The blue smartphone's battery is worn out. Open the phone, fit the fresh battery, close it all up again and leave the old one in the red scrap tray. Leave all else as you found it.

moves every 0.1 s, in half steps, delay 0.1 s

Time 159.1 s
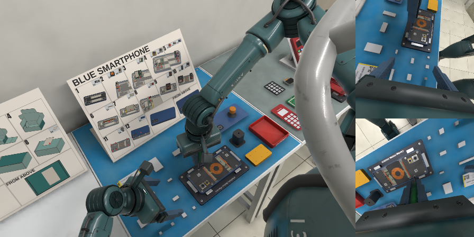C548 R507668352499600500419500441012e562574386 L485672327552576538559500419100e450629231

R500502500501384498500
R501504498500384500500e494500498
R501504498500384500500
R501504498500384500500
R501504498498384499500
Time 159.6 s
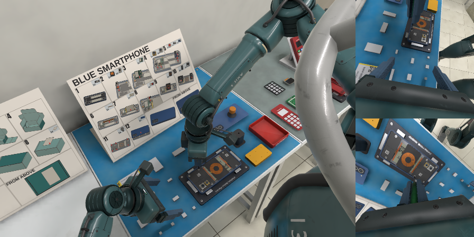C548 R507668352499600500500500400012e561574386 L485672327552576538559500419100e450628231

R503504500498382499500e498500499
R503504500500384500500
R503504500500384500500
R502504501501384498500
R502504501501384498500e498496499
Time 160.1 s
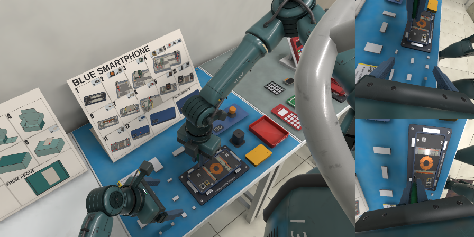C548 R507668352499600500587500450012e561575386 L485672327552576538559500419100e450629231

R502504501500384500500
R502504501500384500500
R502504501500384500500e500500500
R503504500500384500500
R503504500501384498500
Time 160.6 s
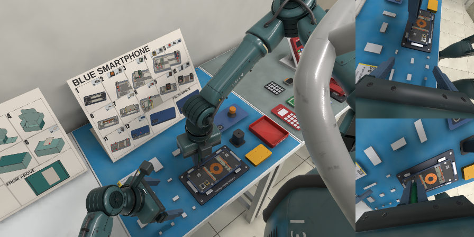C548 R507668352500600500587501550012e562574386 L485672327552576538559500419100e450629231

R502506501501384498500e496500499
R502506501500382500500
R502504501500386500500
R502504501500404500500
R500504500501424498500e494500498
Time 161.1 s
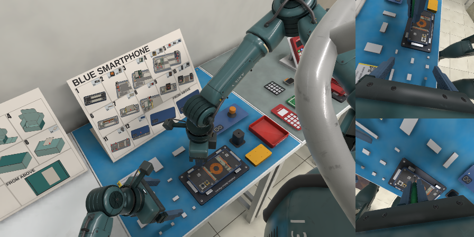C548 R507668352499600500501500600012e562574387 L485672327552576538559500419100e450629231

R500504500501456498500
hold
hold
hold
R502496501
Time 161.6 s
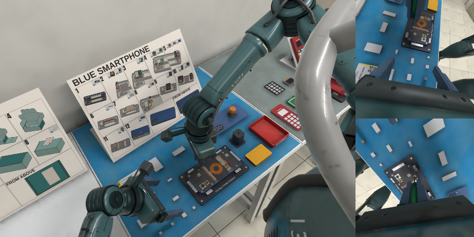C548 R507668352500600501466499594012e561574386 L485672327552576538559500419100e450629231

R502490501500508500500
R500490500500548500500
R500496497500592500500e500494500
R500500497499616502500
R501500498499620502500e497498497
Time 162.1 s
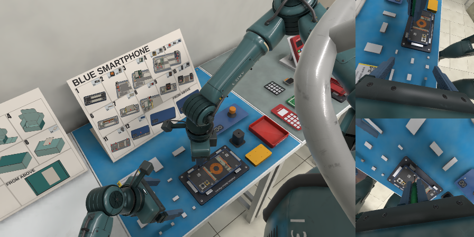C548 R507667352500600501509499600012e562573386 L485672327552576538559500419100e450629231

R500500500498620499500
R498500499500620500500
R498500499500620500500e498498499
R500500500500620500500
R499498502500622500500
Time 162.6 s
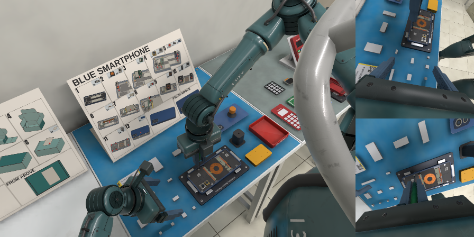C548 R507667352500600500596500527012e561573386 L485672327552576538558500419100e450629231

R497498500499620502500e497498497
R497500500500620500500
R498500499500620500500
R500500500500620500500
R499500502500620500500e498494499
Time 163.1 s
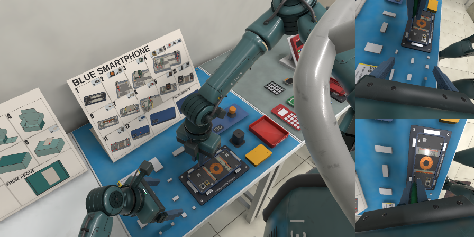C548 R507667352500600500568500427012e561573386 L485672327552576538559500419100e450629231

R499500502500620500500
R500500500502620501500
R502500501500622500500e514520509
R500500503500622500500
R500500503500620500500
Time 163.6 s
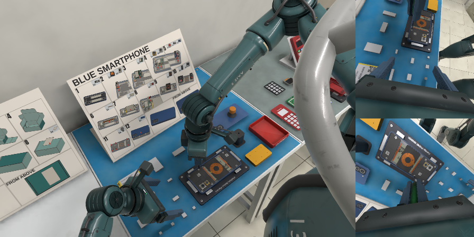C548 R507667352500600500477500403012e562574386 L485672327552576538559500419100e450629231

R500500500500620500500
R503502500500620500500
R502500501500620500500e498496499
R500498500500620500500
R500498500500622500500
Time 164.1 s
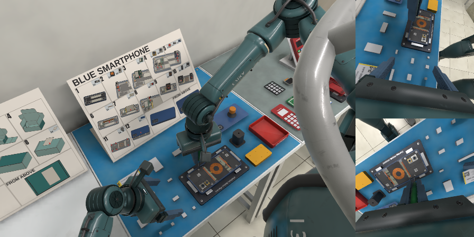C548 R507667352500600500403500475012e563575387 L485672327552576538559500419100e450629231

R500502500500620500500
R502504501500612500500e500498500
R500508500500572500500
R500510500
hold
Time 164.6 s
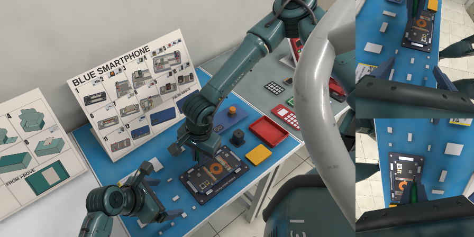C548 R507668352500600500418500558012e563575387 L485672327552576538559500419100e450629231

R502506501500492500500
R502504501500454500500
R502504501500412500500
R502504501500388500500e500498500
R500504500501384498500
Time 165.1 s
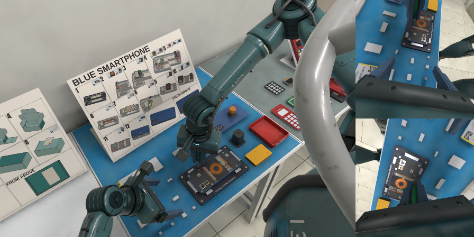C548 R507668352499600500402499520012e563576387 L485672327552576538559500419100e450629231

R500504500501382498500
R500504500501384498500
R500504500500384500500e494498498
R500504500500382500500
R500504500500382500500
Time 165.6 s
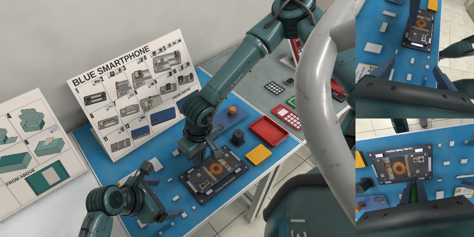C548 R507668352500600500433500426012e562576387 L485672327552576538559500419100e450629231

R500504500500382500500
R498504499500382500500e498496499
R498504499500384500500
R500504497500384500500
R501504498500382500500
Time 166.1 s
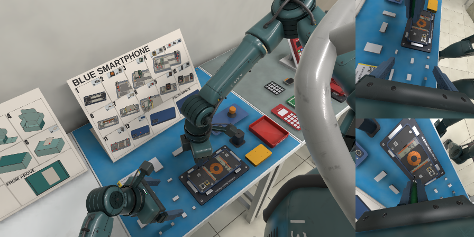C548 R507668352500600500541500409012e562576387 L485672327552576538558500419100e450629231

R501504498500382500500e500496500
R501504498500382500500
R503504500500384500500
R503504500500382500500e502500501
R502504501500382500500
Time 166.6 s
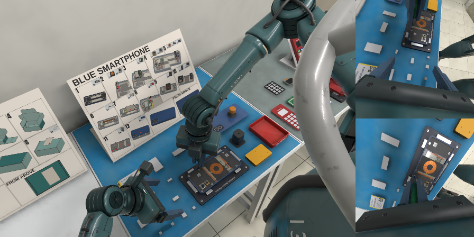C548 R507668352499600500598500479012e562575387 L485672327552576538559500419100e450629231

R502504501501382498500
R502504501501384498500e500496500
R504506501500384500500
R503504503500382500500
R502504501501382498500e496502499
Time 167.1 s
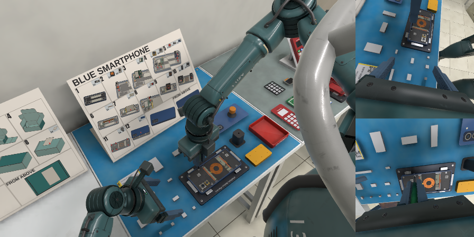C548 R507668352499600500567501574012e562575387 L485672327552576538559500419100e450629231

R502504501501384498500
R502504501501386498500e494500498
R502504501500402500500
R502504501500422500500
R502504501500454500500
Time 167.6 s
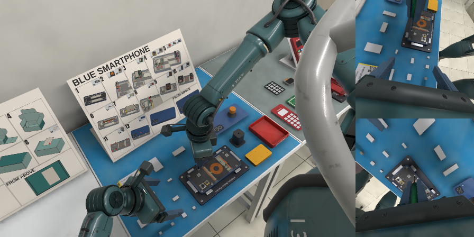C548 R507668352500600500478500598012e562575387 L485672327552576538559500419100e450629231

hold
hold
hold
R500498500
R501490498501506498500
R501490498500548500500e500488497
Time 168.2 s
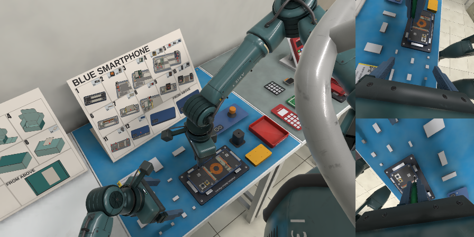C548 R507668352500600500465500594012e562575387 L485672327552576538559500419100e450629231

R500494497500592500500e497490497
R498500499500616500500
R500500500500620500500
R500500500500620500500e500500500
R498500499499620502500
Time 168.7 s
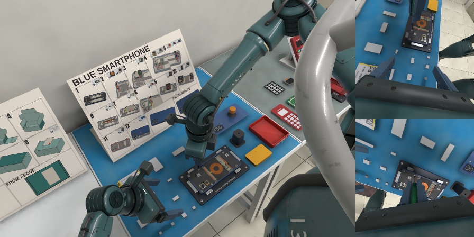C548 R507667352500600500550500587012e562574387 L485672327552576538559500419100e450629231

R497500500499620502500e497498497
R498500499500620500500
R498500499500622500500
R498500499500622500500e500496500
R499500502500622500500
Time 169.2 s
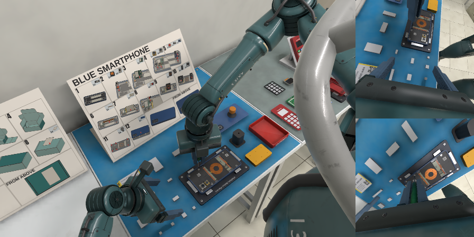C548 R507667352500600500600500506012e562574386 L485672327552576538559500419100e450629231

R499500502500620500500
R500500500500620500500
R499500502500620500500e498496499
R499500502500622500500
R499498502502622501500
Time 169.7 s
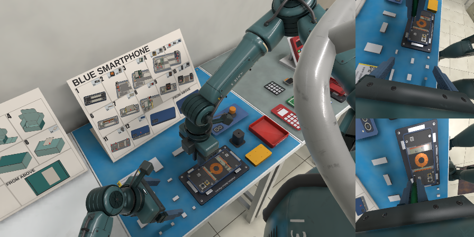C548 R507667352500600500542500409012e561573386 L485672327552576538559500419100e450629231

R502500501500620500500e498498499
R502500501500620500500
R499500502500620500500
R500500500500622500500
R500500500500620500500e498496499
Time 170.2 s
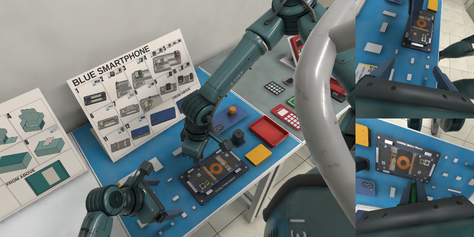C548 R507667352500600500447500415012e562573386 L485672327552576538559500419100e450629231

R501500498500620500500
R501500498500620500500
R502500501500622500500e498498499
R502500501500622500500
R502502501500612500500
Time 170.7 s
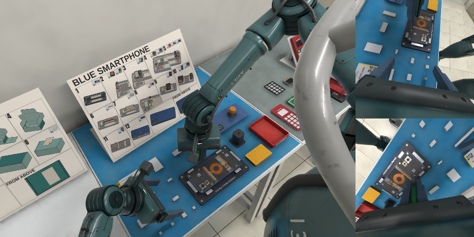C548 R507667352500600500400500508012e562573386 L485672327552576538559500419100e450629231

R501506498500572500500
R500510500500528500500
hold
R500504500500492500500
R500502500500454500500e497496497
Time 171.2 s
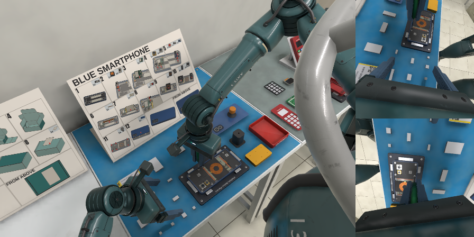C548 R507668352500600500419500559012e561574386 L485672327552576538559500419100e450629231

R500502500500412500500
R500504500500388500500
R500504500500384500500e500498500
R500504500500382500500
R500504500500382500500
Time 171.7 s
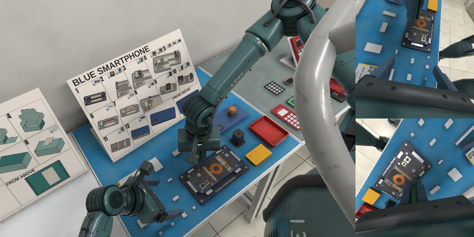C548 R507668352500600500402500479012e561573386 L485672327552576538559500419100e450629231

R500504500500384500500
R500504500500384500500e496502499
R498504499500384500500
R500502497500382500500
R501502498500382500500
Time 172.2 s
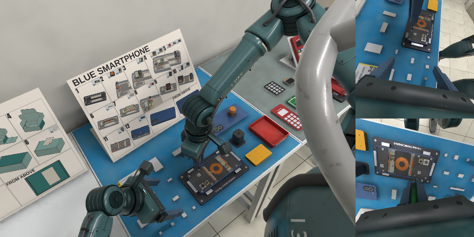C548 R507668352500600500459500409012e561573386 L485672327552576538559500419100e450628231

R501504498500382500500e498500499
R501504498500384500500
R501504498500384500500
R501504498498384499500e500498500
R501504498498384499500
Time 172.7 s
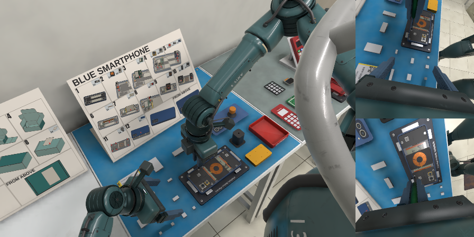C548 R507668352499600500567501426012e561574386 L485672327552576538559500419100e450629231

R501504498500382500500
R503504500500382500500
R502504501500382500500e500500500
R502504501500384500500
R502504501500384500500
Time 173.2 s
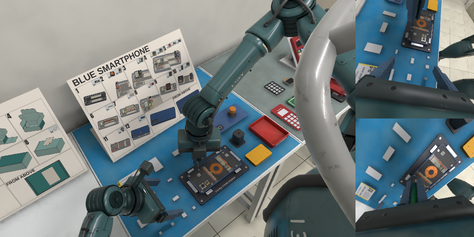C548 R507668352500600500598500521012e561574386 L485672327552576538559500419100e450629231

R502504501500384500500e500500500
R502504501501384498500
R500504500501384498500
R502504501500384500500
R502504501500386500500e500500500
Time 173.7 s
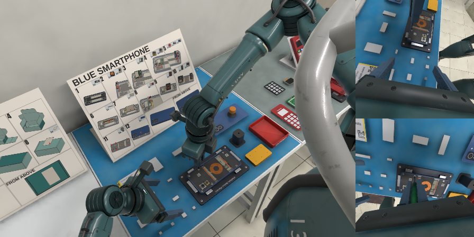C548 R507668352500600500541500591012e561574386 L485672327552576538559500419100e450629231

R502504501500400500500
R500504500501422498500
R500504500500456500500
hold
R502504501498496499500
